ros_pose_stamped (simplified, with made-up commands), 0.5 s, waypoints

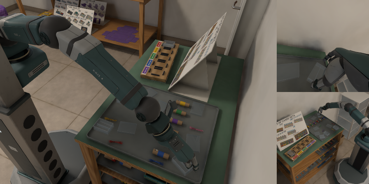R -54 -779 52, 26 -17 -95, -54 -84 0, 52, tips 15 1 124, 15 93 125, 6 43 74. Base. Camera -452 -772 694, 68 28 -68, 38 -93 0
pose: {position: {x: -0.0537, y: -0.7788, z: 0.0517}, orientation: {x: 0.948, y: -0.276, z: 0.149, w: 0.044}}
gripper: {position: 0.0521}
thumb: {thumb_x: 0.0150, thumb_y: 0.0010, thumb_z: 0.1243}
index: {index_x: 0.0150, index_y: 0.0927, index_z: 0.1253}
middle: {middle_x: 0.0062, middle_y: 0.0434, middle_z: 0.0738}
base: {forward: 0.0000, left: 0.0000, turn_left: 0.000}

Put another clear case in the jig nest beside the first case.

pose: {position: {x: -0.0546, y: -0.7795, z: 0.0265}, orientation: {x: 0.948, y: -0.276, z: 0.149, w: 0.045}}
gripper: {position: 0.0517}
thumb: {thumb_x: 0.0149, thumb_y: 0.0011, thumb_z: 0.1243}
index: {index_x: 0.0151, index_y: 0.0932, index_z: 0.1251}
middle: {middle_x: 0.0062, middle_y: 0.0434, middle_z: 0.0739}
